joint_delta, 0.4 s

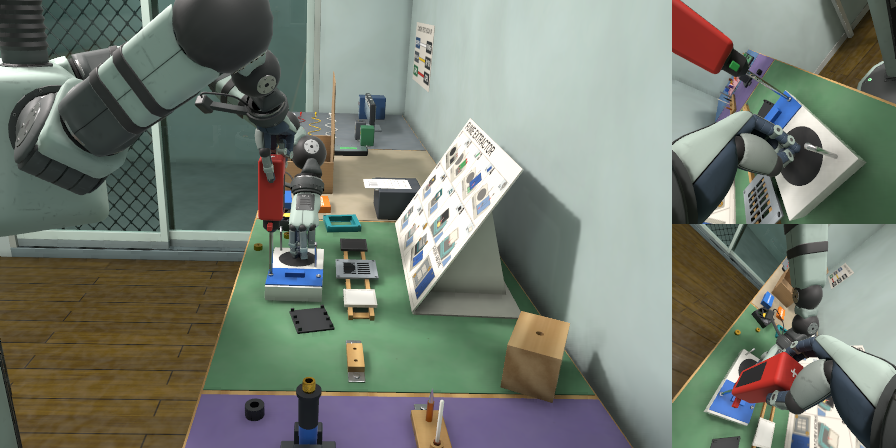R joints 146 54 59 138 47 -8 -44, 384 -125 227, 0 2 -100, 72 70 2, 35, tips 4 14 103, 21 60 105, 5 63 105, -8 36 46. L joints 107 -4 39 72 0 -48 -103, 461 -81 41, 1 -1 -100, 53 85 0, 0, tips 11 -38 100, 21 -38 104, 3 -42 104, -9 -35 50. Torso joints 713. Base. Camera -9 -966 495, 49 79 -36, 85 -52 3

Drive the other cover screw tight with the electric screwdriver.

R494501495501500507499483t517544481i496478493m499475490r500500500 L490498494495503500498500t499500500i502497502m499496502r500500500 T499 B500500500
